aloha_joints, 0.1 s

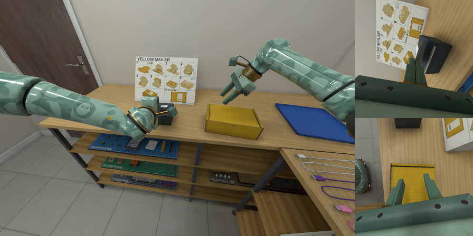R joints 108 35 -76 60 133 -98 -36, 687 -212 167, 23 45 -86, 97 -3 24, 44. L joints 126 26 -122 116 45 -81 46, 637 83 149, 94 -11 -33, -33 4 -94, 0. Torso joints 219. Base. Head 0 37. Camera 205 1 416, 80 0 -60, 0 -100 0
[2.204, 0.459, -2.123, 2.033, 0.784, -1.419, 0.802, 0.00, 1.877, 0.607, -1.327, 1.046, 2.321, -1.707, -0.624, 0.40, 0.219, 0.000, 0.000, 0.000, 0.002, 0.649]

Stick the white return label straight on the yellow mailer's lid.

[2.228, 0.325, -2.065, 1.995, 0.915, -1.543, 0.865, 0.00, 1.880, 0.607, -1.326, 1.036, 2.322, -1.712, -0.629, 0.40, 0.218, 0.000, 0.000, 0.000, 0.001, 0.649]
